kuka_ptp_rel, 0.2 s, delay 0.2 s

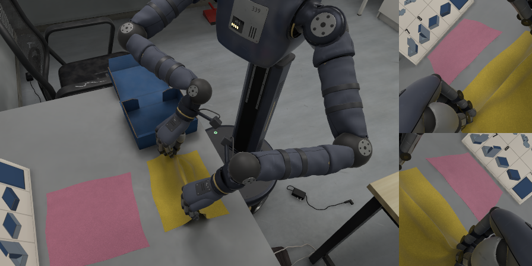R joints 68 8 -92 99 31 -95 99, 493 58 862, 0 0 -100, 99 -15 0, 0, tips 14 38 125, 19 52 126, 4 51 126, -13 47 122, -28 49 109. L joints 39 47 -42 97 63 -62 -6, 567 230 862, -1 0 -100, -78 62 1, 0, tips 14 -48 124, 23 -52 126, 4 -48 125, -12 -47 121, -28 -48 110. Torso joints 697. Base. Camera 861 469 1633, -49 -41 -77, -69 72 6

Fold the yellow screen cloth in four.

R: PTP_REL {A1 1.32, A2 0.32, A3 -0.26, A4 0.51, A5 1.29, A6 0.03, A7 0.32}
R: GRIP(0.3)
L: PTP_REL {A1 0.75, A2 -0.14, A3 0.11, A4 0.08, A5 0.20, A6 -0.81, A7 0.23}
SET_torso({t1 1.0})
